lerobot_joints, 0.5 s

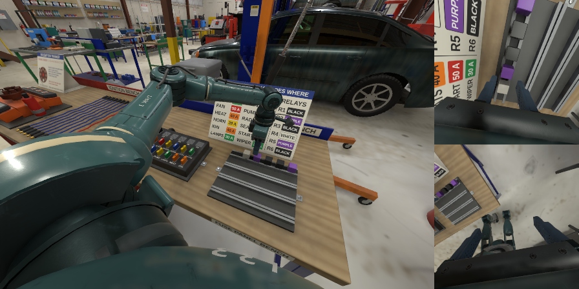R joints 153 34 -120 86 -42 105 -136, 393 -201 440, 0 0 -100, 0 -100 0, 110. L joints 98 41 -108 83 98 -80 -31, 531 246 88, -1 1 -100, -95 -32 1, 42. Torso joints 347. Base. Head 43 40. Camera 92 58 485, 56 52 -64, 68 -73 0
{"right_j1.pos": 153.1, "right_j2.pos": 34.4, "right_j3.pos": -119.9, "right_j4.pos": 85.9, "right_j5.pos": -41.8, "right_j6.pos": 105.3, "right_j7.pos": -135.7, "right_grip.pos": 100, "left_j1.pos": 98.3, "left_j2.pos": 41.3, "left_j3.pos": -107.5, "left_j4.pos": 83.0, "left_j5.pos": 97.7, "left_j6.pos": -79.6, "left_j7.pos": -31.4, "left_grip.pos": 38, "t1.pos": 347.1, "forward.pos": 0.0, "left.pos": 0.0, "turn_left.pos": 0.0, "pan.pos": 43.0, "tilt.pos": 40.0}

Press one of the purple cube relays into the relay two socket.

{"right_j1.pos": 153.1, "right_j2.pos": 34.4, "right_j3.pos": -119.9, "right_j4.pos": 85.8, "right_j5.pos": -41.8, "right_j6.pos": 105.4, "right_j7.pos": -135.7, "right_grip.pos": 100, "left_j1.pos": 96.2, "left_j2.pos": 39.7, "left_j3.pos": -107.8, "left_j4.pos": 81.7, "left_j5.pos": 96.8, "left_j6.pos": -77.4, "left_j7.pos": -30.9, "left_grip.pos": 38, "t1.pos": 346.5, "forward.pos": -0.2, "left.pos": -0.1, "turn_left.pos": 0.0, "pan.pos": 42.9, "tilt.pos": 39.9}
